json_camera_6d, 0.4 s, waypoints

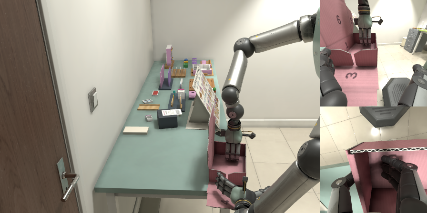R 346 228 1426, 6 89 46, -23 46 -86, 39, tips 0 -30 145, 23 27 145, 0 26 145, -23 26 146. L 329 302 1182, 24 -30 92, 97 13 -21, 126, tips 0 98 129, 23 -96 132, 0 -98 132, -23 -98 131. Base. Camera 814, -5 -92 -40
{"right": {"position": [0.346, 0.228, 1.426], "rotation": [0.971, 0.054, -0.231, -0.229, 0.462, -0.857], "gripper": 0.039, "thumb": [0.000, -0.030, 0.145], "index": [0.023, 0.027, 0.145], "middle": [0.000, 0.026, 0.145], "ring": [-0.023, 0.026, 0.146]}, "left": {"position": [0.329, 0.302, 1.182], "rotation": [0.057, -0.943, -0.327, 0.968, 0.132, -0.213], "gripper": 0.126, "thumb": [0.000, 0.098, 0.129], "index": [0.023, -0.096, 0.132], "middle": [0.000, -0.098, 0.132], "ring": [-0.023, -0.098, 0.131]}, "base": [0.000, 0.000, 0.000]}

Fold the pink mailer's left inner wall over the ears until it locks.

{"right": {"position": [0.347, 0.233, 1.432], "rotation": [0.971, 0.054, -0.235, -0.231, 0.479, -0.846], "gripper": 0.037, "thumb": [0.000, -0.028, 0.144], "index": [0.023, 0.026, 0.146], "middle": [0.000, 0.026, 0.146], "ring": [-0.023, 0.025, 0.147]}, "left": {"position": [0.332, 0.306, 1.169], "rotation": [0.332, -0.892, -0.308, 0.924, 0.373, -0.084], "gripper": 0.126, "thumb": [0.000, 0.081, 0.142], "index": [0.023, -0.080, 0.143], "middle": [0.000, -0.081, 0.142], "ring": [-0.023, -0.081, 0.142]}, "base": [0.000, 0.000, 0.000]}
